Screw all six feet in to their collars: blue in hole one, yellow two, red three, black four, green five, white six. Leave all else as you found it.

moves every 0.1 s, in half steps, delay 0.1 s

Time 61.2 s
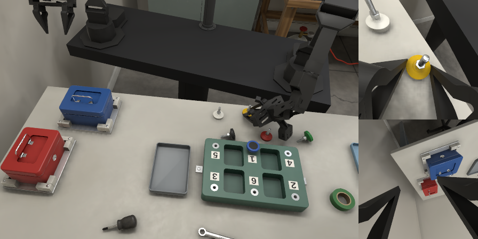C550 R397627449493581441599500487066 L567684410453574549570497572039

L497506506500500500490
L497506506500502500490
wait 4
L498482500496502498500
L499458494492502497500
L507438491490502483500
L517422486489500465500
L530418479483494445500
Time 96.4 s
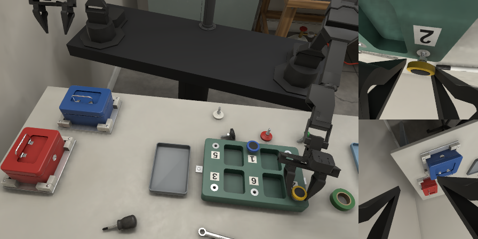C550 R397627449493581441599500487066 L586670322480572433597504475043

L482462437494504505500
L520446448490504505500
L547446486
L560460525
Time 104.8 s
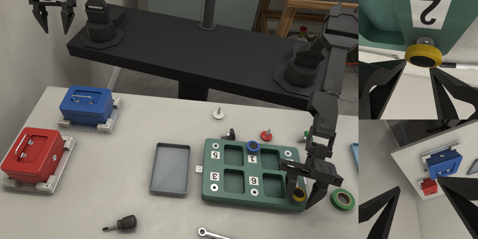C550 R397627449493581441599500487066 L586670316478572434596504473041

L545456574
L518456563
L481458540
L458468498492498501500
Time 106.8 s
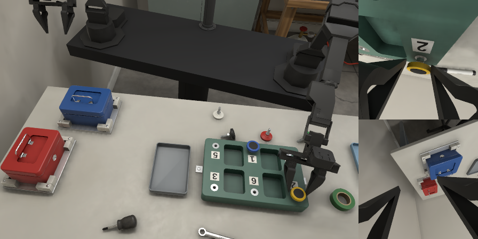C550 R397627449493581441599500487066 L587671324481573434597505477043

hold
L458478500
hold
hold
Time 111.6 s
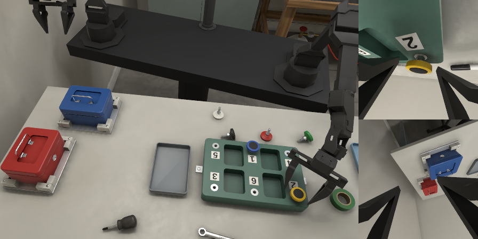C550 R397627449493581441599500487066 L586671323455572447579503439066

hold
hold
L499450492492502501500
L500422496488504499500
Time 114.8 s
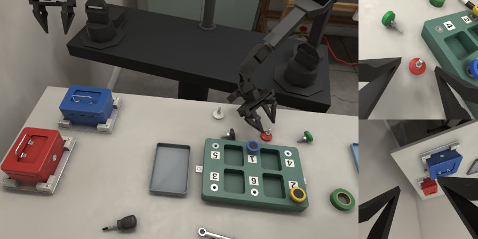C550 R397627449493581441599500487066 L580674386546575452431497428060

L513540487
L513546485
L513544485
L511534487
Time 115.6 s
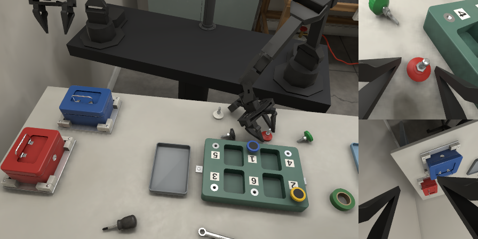C550 R397627449493581441599500487066 L582684383546574452431496428060

L504500498500500500460
L504500498500500500460
L502500498500500500460
L502500498500500500490
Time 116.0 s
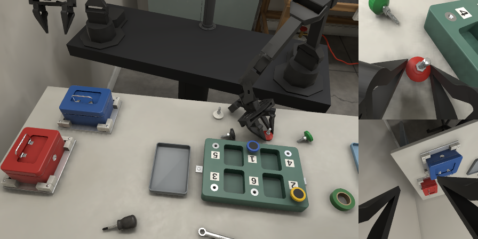C550 R397627449493580441599500487066 L582684383547574452431497428039

L502500498500500500490
L502500498500500500490
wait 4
L502474496499498506500
L499452494499494512500
L496434498510488523500
L488420503522480540500
L470420507533476559500
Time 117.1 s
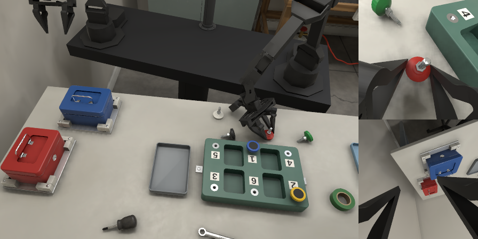C550 R397627449493580441599500487066 L583683384546577455432498427039

L459426512545474574500
L447434515550476584500
L441440517550478590500
L440446523550480592500
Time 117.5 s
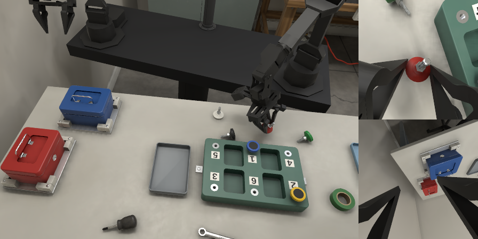C550 R397627449493580441599500487066 L580677387525595482442500418039

L440454527548480594500
L440468527548478594500
L442484527546474592500
L446492525544468590500
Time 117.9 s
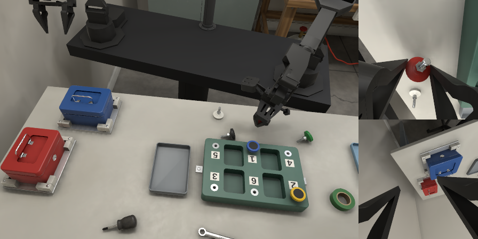C550 R397627449493580441599500487066 L571674393480597513450501414039

L450502520542462589500
L459514514537458579500
L470522505530458566500
L482528500522464544500
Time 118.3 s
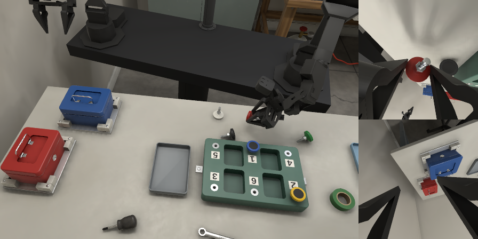C550 R397627449493580441599500487066 L563674397436573527463501407039

L492532497514474527500
L496526496509484513500
L498520498
hold
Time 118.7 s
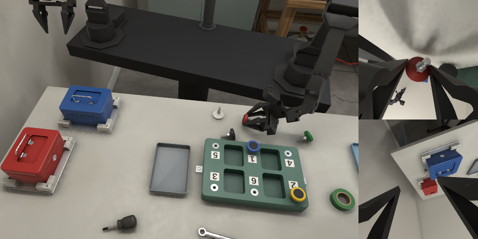C550 R397627449493580441599500487066 L561678397421557522476504403039

hold
L500500498500498502500
hold
L502500500
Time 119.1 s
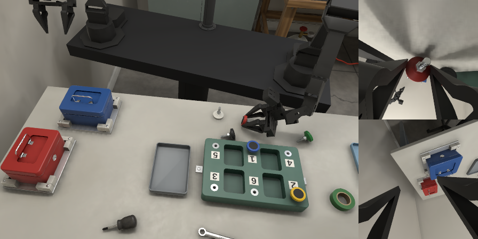C550 R397627449493580441599500487066 L561680397420555522477505403039

L502500502
L504502504500500500500
hold
L502500502500500500510
hold
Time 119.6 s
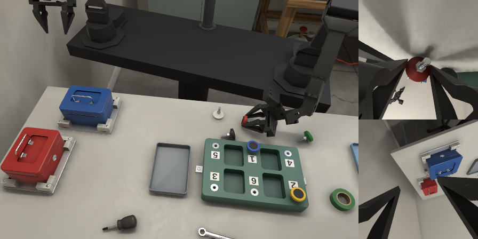C550 R397627449493580441599500487066 L561680397420555522477505403039

hold
hold
L500498500498500498500
L498488496493502493500
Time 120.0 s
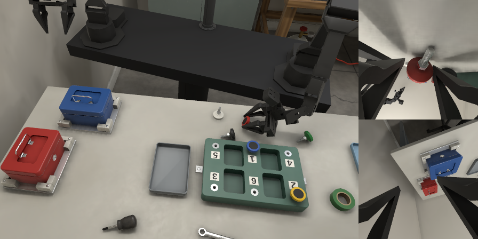C550 R397627449493580441599500487066 L561681397420555522477505403049

L493478493488502481500
L491476493481504462500
L491472489473504444500
L493474489468506429500
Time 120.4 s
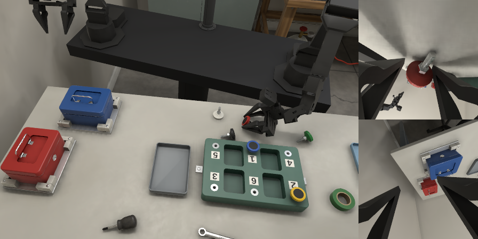C550 R397627449493580441599500487066 L561682398426563522477508403049

L495476486463506421500
L499486488462508413500
L503496490464508411500
L505496488464508411500
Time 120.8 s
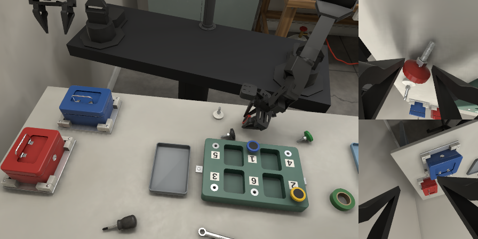C550 R397627449493580441599500487066 L562683399460590515478507403049

L507496485466508413500
L505494486469508418500
L503490486471508426500
L501488488474506436500
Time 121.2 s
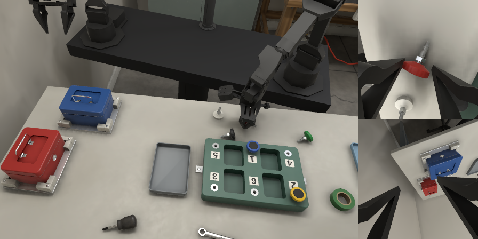C550 R397627449493580441599500487066 L564684398506600501478502402049

L499488490477504446500
L499488492482504455500
L497490492485502465500
L495490492490502475500
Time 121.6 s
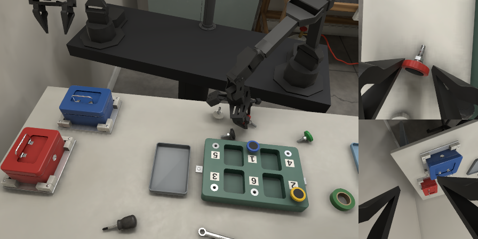C550 R397627449493580441599500487066 L565684397535593490477499403049

L495490492490502483500
hold
L493490495
hold
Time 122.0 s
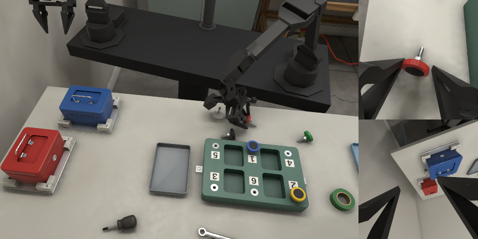C550 R397627449493580441599500487066 L566683397549586485475498403049

hold
L492490495498500500460
L492490495498500500460
L492492495498500502490
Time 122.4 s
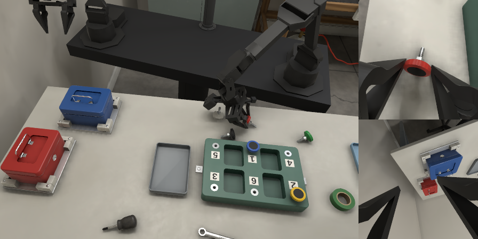C550 R397627449493580441599500487066 L566683397549586485475497403044

L492492495496500502490
L492492495496500502490
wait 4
L495468494497500506500
L495444492493496509500
L491416485486488519500
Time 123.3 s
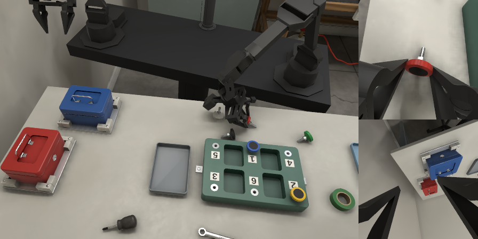C550 R397627449493580441599500487066 L566683397550585485475497403038

L481388472475478530500
L466372451464464547500
L454372430455454558500
L444386411453446564500
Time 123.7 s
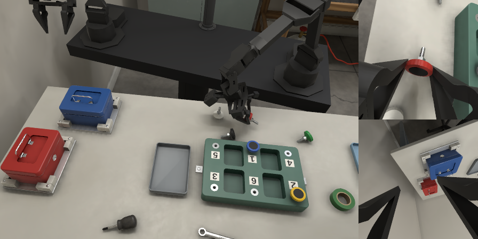C550 R397627449493580441599500487066 L565675395544588483485489402038

L439402395454440566500
L435408381456436566500
L432406369458434568500
L428412362460434570500
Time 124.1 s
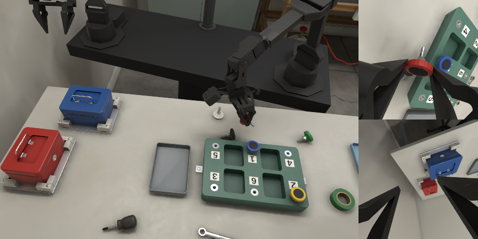C550 R397627449493580441599500487066 L557664382524593473522468408038

L425426358464434569500
L425436354466434569500
L425444352468434571500
L427454350472434573500
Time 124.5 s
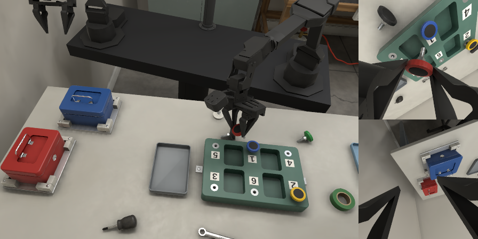C550 R397627449493580441599500487066 L546653361503592460564468430038

L429464354476438572500
L434482365482442568500
L444500384485448562500
L458518413490458549500
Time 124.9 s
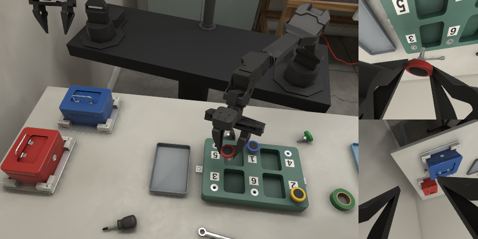C550 R397627449493580441599500487066 L535650340487584448591490460038

L471530440495470537500
L487536465498482522500
L496536480499490510500
L501526490
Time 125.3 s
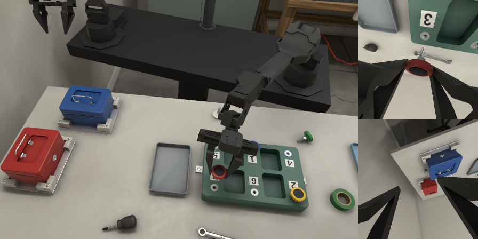C550 R397627449493580441599500487066 L530657330481580443597509479038

L504520496
L504508496
hold
hold
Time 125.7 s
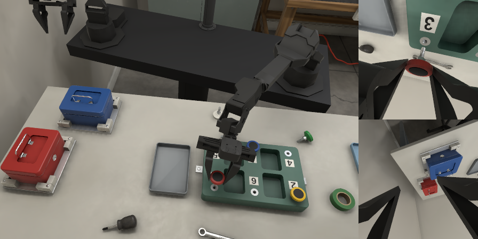C550 R397627449493580441599500487066 L529662329481580443598510481038

hold
L502494498
L502500498500500500500
L502506498
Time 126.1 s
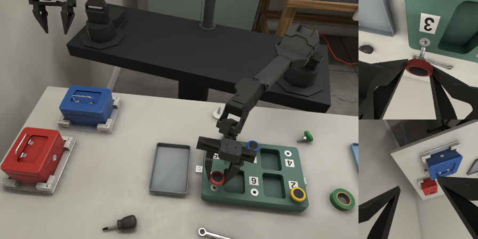C550 R397627449493580441599500487066 L530663329481580443598510481038

L502510498500500498500
L502510498500500498500
L502510498500500498500
L500506498
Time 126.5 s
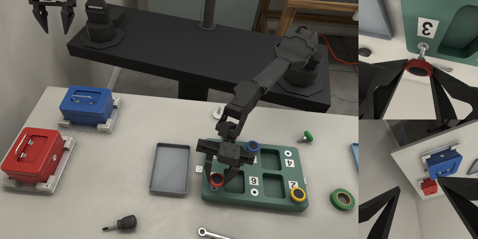C550 R397627449493580441599500487066 L530666329482581444598509481038

L500498498
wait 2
L500452496495500507500
L499418494489500509500
L499426494491500507500
L499442494494500505500
L499444494498500502500
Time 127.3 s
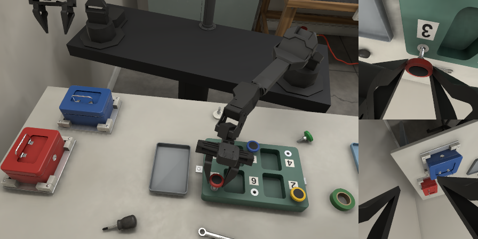C550 R397627449493580441599500487066 L530667329482581444598509481038

L499444494500500502500
L499452494504500502500
L499464494506500501500
L500468496506500501500
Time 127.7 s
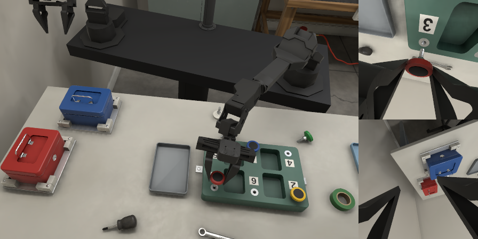C550 R397627449493580441599500487066 L530662329482582446598508481038

L500468498504500502500
L498470498502500502500
hold
L500480496500500502500
